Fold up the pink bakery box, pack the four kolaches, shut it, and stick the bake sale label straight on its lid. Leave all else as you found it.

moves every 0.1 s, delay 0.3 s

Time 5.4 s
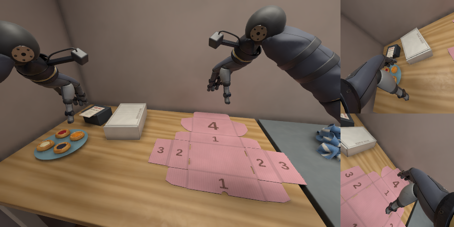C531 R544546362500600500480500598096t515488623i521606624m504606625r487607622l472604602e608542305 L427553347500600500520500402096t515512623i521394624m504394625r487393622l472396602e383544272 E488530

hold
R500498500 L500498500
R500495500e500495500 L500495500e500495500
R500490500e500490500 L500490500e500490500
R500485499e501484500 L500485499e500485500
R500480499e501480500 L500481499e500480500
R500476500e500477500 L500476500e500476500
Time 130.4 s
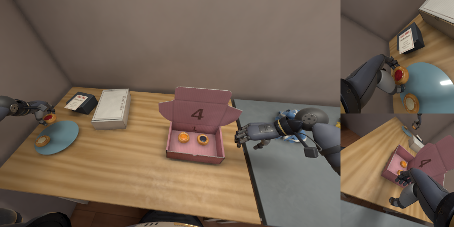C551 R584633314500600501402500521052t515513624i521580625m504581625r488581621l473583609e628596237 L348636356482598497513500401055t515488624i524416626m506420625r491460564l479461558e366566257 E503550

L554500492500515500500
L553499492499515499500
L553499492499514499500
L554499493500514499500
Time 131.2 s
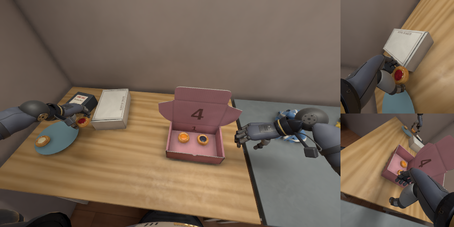C551 R583633314500600501402500521052t515513624i521580625m504581625r488581621l473583609e628596237 L397634349483598505467500405055t515488624i524416626m506420625r491460564l479461558e365563254 E503550

L553499493500514499500e506515514
L554500492500514500500e509518518
L553499492500514500500
L553499492500515499500
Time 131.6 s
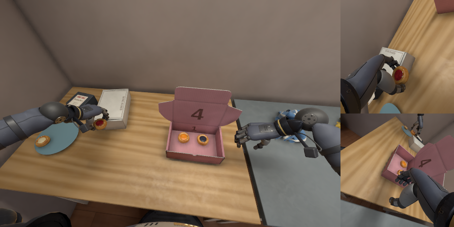C551 R584633314500600501402500521052t515513624i521580625m504581625r488581621l473583609e628596237 L420634346485598509448500415055t515488624i524416626m506420625r491460564l479461558e367567258 E503550

L553499492500515499500
L553499492500514500500
L553498492500514500500
L553498491500514500500
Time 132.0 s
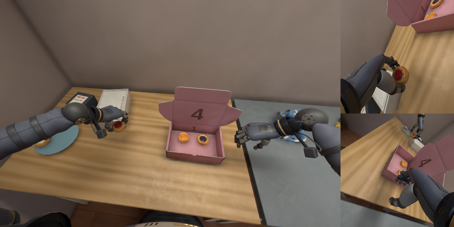C551 R584633314500600501402500521052t515513624i521580625m504581625r488581621l473583609e628596237 L443634342488599512430500428055t515488624i524416626m506420625r491460564l479461558e371576266 E503550

L553499490500514500500
L553500489500515500500
L553500489500515499500
L552500488500514499500
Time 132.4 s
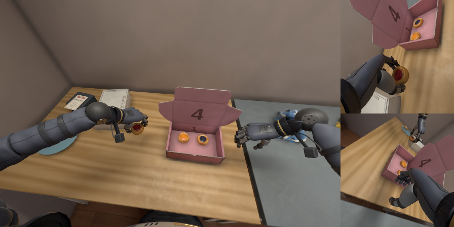C551 R583633314500600501402500521052t515513624i521580625m504581625r488581621l473583609e628596237 L466633338490598514417500444055t515488624i524416626m506420625r491460564l479461558e380585277 E503550

L552499488500514500500
L552499488500514500500e537509527
L552500488500514500500e538506526
L552500488500514499500
